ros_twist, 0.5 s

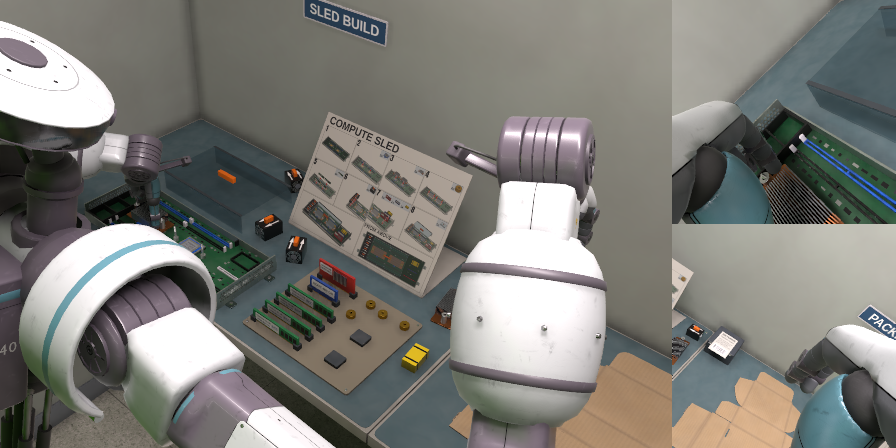R 429 -545 531, 0 0 -100, 100 0 0, 119, tips 21 -14 152, 30 130 154, 6 130 155. L 521 499 47, -1 0 -100, -33 -94 0, 60, tips 21 -3 153, 21 -113 155, 9 -54 91. Base. Camera -291 -811 1133, 61 52 -60, 66 -75 2

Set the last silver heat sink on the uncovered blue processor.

right_twist: {linear: {x: 0.000, y: 0.000, z: 0.000}, angular: {x: 0.00, y: 0.00, z: 0.00}}
right_gripper: {position: 0.119}
right_thumb: {thumb_x: 0.000, thumb_y: 0.000, thumb_z: 0.000}
right_index: {index_x: 0.000, index_y: 0.000, index_z: 0.000}
right_middle: {middle_x: 0.000, middle_y: 0.000, middle_z: 0.000}
left_twist: {linear: {x: -0.019, y: -0.120, z: 0.122}, angular: {x: 0.00, y: -0.01, z: -0.24}}
left_gripper: {position: 0.060}
left_thumb: {thumb_x: 0.000, thumb_y: 0.000, thumb_z: 0.000}
left_index: {index_x: 0.000, index_y: 0.000, index_z: 0.000}
left_middle: {middle_x: -0.002, middle_y: -0.002, middle_z: 0.002}
cmd_vel: {linear: {x: 0.000, y: 0.000}, angular: {z: 0.000}}
